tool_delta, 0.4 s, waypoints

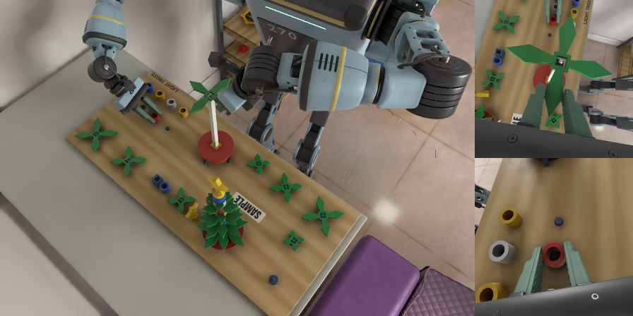R -274 975 724, 63 72 -29, -42 1 -91, 28. L -32 711 566, -39 87 31, 64 1 77, 24. Base. Camera 1007, 0 86 50, 100 1 0

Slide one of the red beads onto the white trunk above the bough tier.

R507500494500500500488 L467500557500500500489
